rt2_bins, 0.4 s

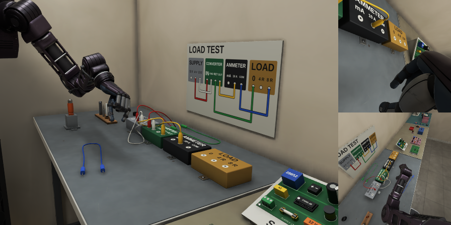R -4 -574 133, -37 -8 -92, 6 -100 6, 14, tips 12 21 105, 13 58 105, 5 37 62, -8 34 56, -18 32 50. Base. Camera -749 -1009 337, 92 33 -21, 34 -94 0

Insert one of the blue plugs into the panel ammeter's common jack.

0 90 129 109 133 157 177 212 128 128 128 128 128 128 128 128 128 128 128 128 128 128 128 128 128 128
